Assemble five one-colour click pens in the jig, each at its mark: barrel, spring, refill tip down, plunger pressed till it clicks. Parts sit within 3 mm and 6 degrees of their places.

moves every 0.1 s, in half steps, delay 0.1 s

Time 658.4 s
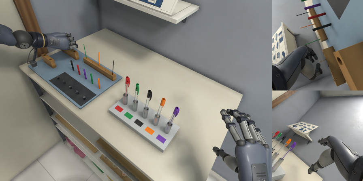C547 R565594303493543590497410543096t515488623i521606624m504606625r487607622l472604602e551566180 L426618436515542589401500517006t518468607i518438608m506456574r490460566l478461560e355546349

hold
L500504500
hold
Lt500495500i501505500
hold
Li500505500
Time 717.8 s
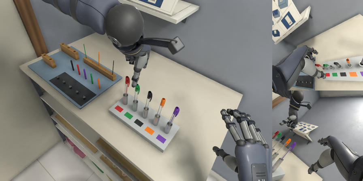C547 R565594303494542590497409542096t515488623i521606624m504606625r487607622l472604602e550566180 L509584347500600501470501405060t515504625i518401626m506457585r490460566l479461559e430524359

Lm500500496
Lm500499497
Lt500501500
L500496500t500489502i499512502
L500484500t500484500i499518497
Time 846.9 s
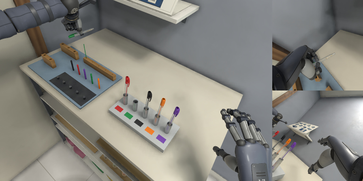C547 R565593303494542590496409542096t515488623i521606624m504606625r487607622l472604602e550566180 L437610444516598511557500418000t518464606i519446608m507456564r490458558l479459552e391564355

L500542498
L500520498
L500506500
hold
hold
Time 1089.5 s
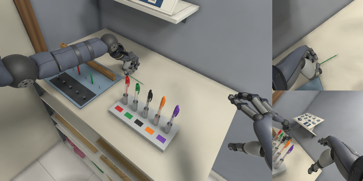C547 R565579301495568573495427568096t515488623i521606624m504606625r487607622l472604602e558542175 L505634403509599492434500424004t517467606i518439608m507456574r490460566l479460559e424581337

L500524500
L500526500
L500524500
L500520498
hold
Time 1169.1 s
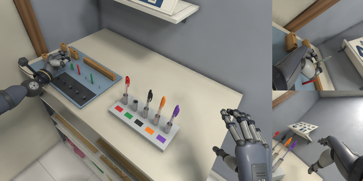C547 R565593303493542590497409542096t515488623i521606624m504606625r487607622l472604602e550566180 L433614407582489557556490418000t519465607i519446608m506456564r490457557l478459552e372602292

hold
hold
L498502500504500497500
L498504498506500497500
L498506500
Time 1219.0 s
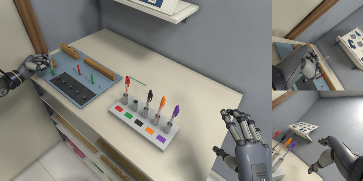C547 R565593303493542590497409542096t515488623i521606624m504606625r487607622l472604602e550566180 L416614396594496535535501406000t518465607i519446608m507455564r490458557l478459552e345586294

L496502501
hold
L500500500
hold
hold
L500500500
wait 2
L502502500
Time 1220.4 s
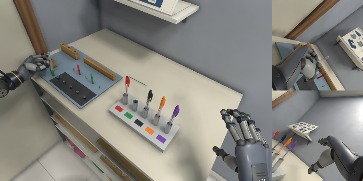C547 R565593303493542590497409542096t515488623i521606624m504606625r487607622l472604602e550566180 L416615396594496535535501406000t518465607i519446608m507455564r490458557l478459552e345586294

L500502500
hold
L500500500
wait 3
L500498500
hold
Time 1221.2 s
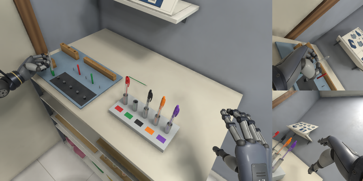C547 R565593303493542590497409542096t515488623i521606624m504606625r487607622l472604602e550566180 L416615396594496535535501406000t518465607i519446608m507455564r490458557l478459552e345586294

L500496500
L500496500
L500496500
L500496500
hold
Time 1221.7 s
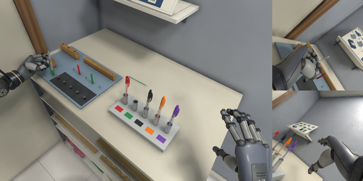C547 R565593303493542590497409542096t515488623i521606624m504606625r487607622l472604602e550566180 L416614396594496535535501406000t518465607i519446608m507455564r490458557l478459552e344586294

L500498500
hold
hold
L500504500
L500506500
L502506500
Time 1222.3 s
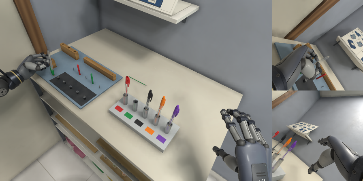C547 R565593303493542590497409542096t515488623i521606624m504606625r487607622l472604602e550566180 L416614396594496535535501406000t518465607i519446608m507455564r490458557l478459552e344586294

L502506500
hold
hold
hold
Lt500497498i500502498m500500501l500500501
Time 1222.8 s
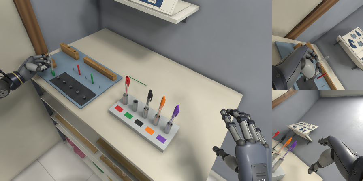C547 R565593303493542590497409542096t515488623i521606624m504606625r487607622l472604602e550566180 L416615396594496535535501406000t518465607i519446608m507455564r490458557l478459552e345586294

Li500502499m500500502r500500501
L500502500t500498499m500501503r500501502l501501502
L500504500t500499499i500502499m500501503r500501503l501501502
L500506498m500500503l501501503
L498510498i500501499m500500503r500501502
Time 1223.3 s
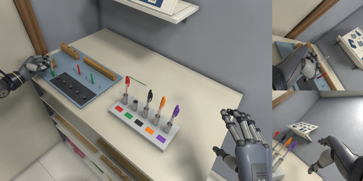C547 R565593303493542590497409542096t515488623i521606624m504606625r487607622l472604602e550566180 L416616396594496535535501406000t518465606i519446608m507456568r490459560l479460555e345587294

L498512500r500501502l500500502
L498512500m499500502
L500512500t500499500r500500502
L500512500l501500501
L500510500m500500501
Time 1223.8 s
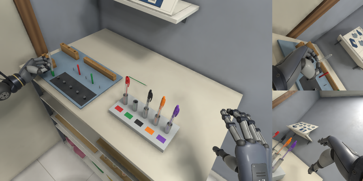C547 R565593303493542590497409542096t515488623i521606624m504606625r487607622l472604602e550566180 L416619396594496535535501406000t518465606i519445608m506456570r490459563l478460557e346587295

L498508498
L498508498m500500501
L500506500
hold
L500502500
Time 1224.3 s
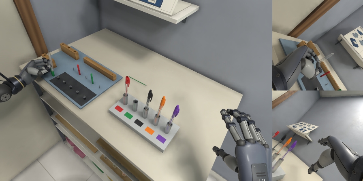C547 R565593303493542590497409542096t515488623i521606624m504606625r487607622l472604602e550566180 L416620396594496535535501406000t518465606i519445608m506457571r490459564l479460557e346587296

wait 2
Lt500498499i500502499
Lt500496498i501504498m500500499r500500499l500500499
Lm500500497r500500497l500500498
Lt500495498
Lm500500497r500500497l501499498
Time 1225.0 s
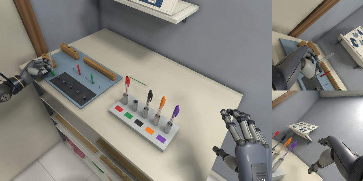C547 R565593303493542590497409542096t515488623i521606624m504606625r487607622l472604602e550566180 L415621396594496535535501406000t518465606i519446608m506457570r490459562l479460556e346587296

Lt500496498m500500497r500499497l501499498
Ll500499498
hold
Lm500499498r500499498l500500499
L502496500501502504500
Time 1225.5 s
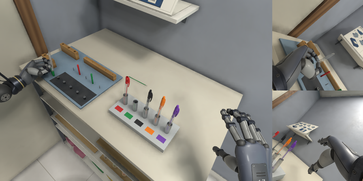C547 R565593303493542590497409542096t515488623i521606624m504606625r487607622l472604602e550566180 L415621396594496535535501406000t518465607i519446608m506456566r490458558l478459553e346587296

L506494499501502510500
L508496501498500514500
L508498503494498517500
L509498505494496517500
L511500504493496519500
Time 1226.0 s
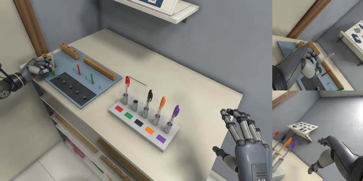C547 R565593303493542590497409542096t515488623i521606624m504606625r487607622l472604602e550566180 L417620396593509535535503406000t518465607i519446608m506456564r490458557l478459552e346588293

L511500504493498519500
L509500505493498519500
L509502505492496517500
L511502504492496517500
L511500504493498519500
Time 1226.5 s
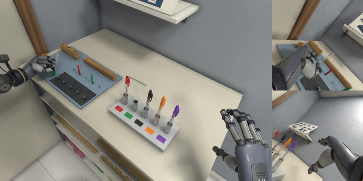C547 R565593303493542590497409542096t515488623i521606624m504606625r487607622l472604602e550566180 L420621397590526536537503407000t518465607i519446608m506456564r490458557l478459552e349591290

L511500504493498519500
L511502504490496518500
L509502505490496518500
L509502505493498519500
L509504505493498519500
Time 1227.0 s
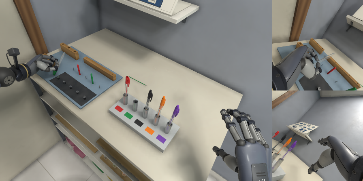C547 R565593303493542590497409542096t515488623i521606624m504606625r487607622l472604602e550566180 L422622399583543536539502408000t518465607i519446608m506456564r490458557l478459552e357596287

L509504505494498515500
L507502505496498511500
L504502501497498507500
L502500500
hold
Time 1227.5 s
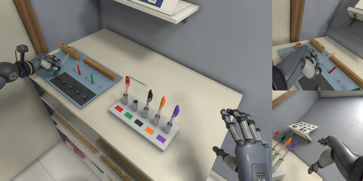C547 R565593303493542590497409542096t515488623i521606624m504606625r487607622l472604602e550566180 L424624399577554535540503408000t518465607i519446608m506456564r490458557l478459552e363599287

hold
hold
hold
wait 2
L500498500
L502496502
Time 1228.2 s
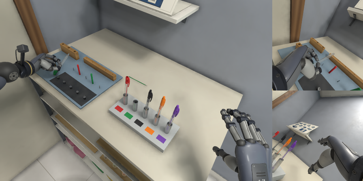C547 R565593303493542590497409542096t515488623i521606624m504606625r487607622l472604602e550566180 L424624399577554535540503408000t518465607i519446608m506456564r490458557l478459552e363599287

hold
L502498502
L502498500
hold
hold
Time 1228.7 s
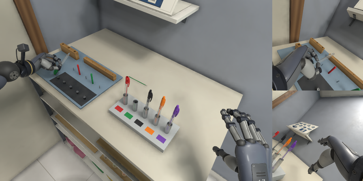C547 R565593303493542590497409542096t515488623i521606624m504606625r487607622l472604602e550566180 L424623400577554535540503408000t518465607i519446608m506456564r490458557l478459552e364599287

hold
hold
hold
hold
L500500502497500505500
L502502502495500509500
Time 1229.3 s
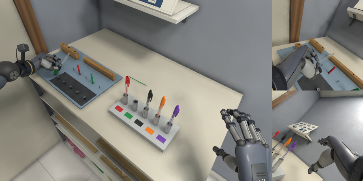C547 R565593303493542590497409542096t515488623i521606624m504606625r487607622l472604602e550566180 L424623400577554535540503408000t518465607i519446608m506456564r490458557l478459552e364599287

L505504503494500515500
L507508503491500520500
L508506503489500520500
L509506505489500520500
L507508505491500522500
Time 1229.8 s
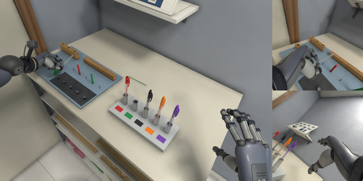C547 R565593303493542590497409542096t515488623i521606624m504606625r487607622l472604602e550566180 L426625400566569530540501408000t518465607i519446608m506456564r490458557l478459552e368601291

L507506505491500522500
L507506503489500522500
L507506503489500522500
L507504503491500520500
L507504503491500520500
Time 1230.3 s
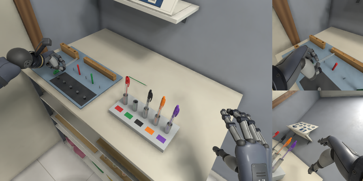C547 R565593303493542590497409542096t515488623i521606624m504606625r487607622l472604602e550566180 L427627401552582524540501408000t518465607i519446608m506456564r490458557l478459552e371601296

L505500503491500522500
L505496503489500522500
L504496501489500522500e509494535
L506496501491500520500
L504496501491500520500
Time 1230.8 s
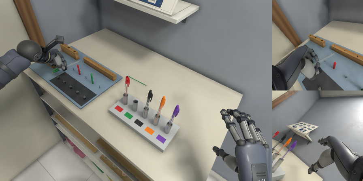C547 R565593303493542590497409542096t515488623i521606624m504606625r487607622l472604602e550566180 L427627401535592516539501408000t518465607i519446608m506456564r490458557l478459552e375601304

L504496499489500520500
L504496497489504520500
L505496495488506516500
L507494491486510512500
L508494487483512509500
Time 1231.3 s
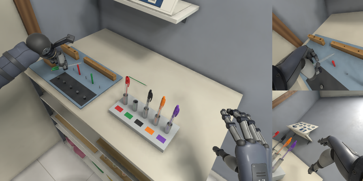C547 R565593303493542590497409542096t515488623i521606624m504606625r487607622l472604602e550566180 L428626400519598504536497407000t518465607i519446608m506456564r490458557l478459552e378599313

L508494487483512509500
L508496487483512509500
L506496489487510506500t500495497
L505496491491508505500
L501496496494504503500
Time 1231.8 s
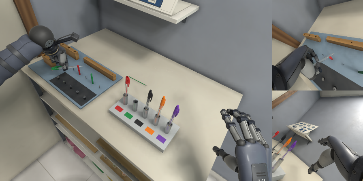C547 R565593303493542590497409542096t515488623i521606624m504606625r487607622l472604602e550566180 L430625396513599490528487405000t518464606i519445608m506456564r490458557l478459552e379597318

hold
hold
hold
L494500503
L486498504
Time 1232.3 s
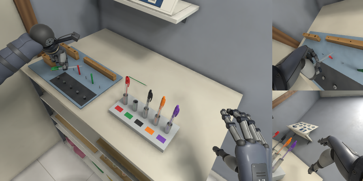C547 R565593303493542590497409542096t515488623i521606624m504606625r487607622l472604602e550566180 L430625396512599489527486405000t518464606i519445608m506456564r490458557l478459552e380596319

L473496498
L464496489
L463496481500504500500
L472496476500508500500
L487498478500514500500
